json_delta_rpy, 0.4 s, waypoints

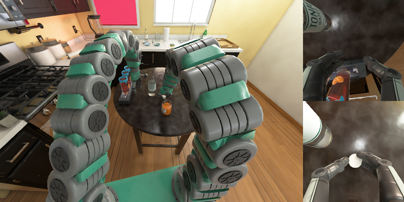R 631 -244 33, 45 -3 -89, -6 -100 1, 20, tips 0 -18 145, 12 15 147, -12 24 146. L 639 -32 133, 0 0 -100, -89 45 0, 43, tips 0 31 146, 12 -29 147, -12 -29 147. Camera 30 -16 590, 70 -14 -70, -20 -98 0

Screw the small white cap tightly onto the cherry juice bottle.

{"right": {"position": {"x": -2.3, "y": 3.1, "z": -16.0}, "rotation": {"roll": 0.1, "pitch": 0.2, "yaw": 0.3}, "grip": 0.05, "thumb": {"thumb_x": 0.0, "thumb_y": 6.4, "thumb_z": -1.7}, "index": {"index_x": 0.0, "index_y": -7.0, "index_z": -3.0}, "middle": {"middle_x": 0.0, "middle_y": -6.0, "middle_z": -1.0}}, "left": {"position": {"x": -0.1, "y": -0.4, "z": -0.3}, "thumb": {"thumb_x": 0.0, "thumb_y": 0.3, "thumb_z": -0.5}, "index": {"index_x": 0.0, "index_y": -1.1, "index_z": -0.4}, "middle": {"middle_x": 0.0, "middle_y": -1.1, "middle_z": -0.4}}}
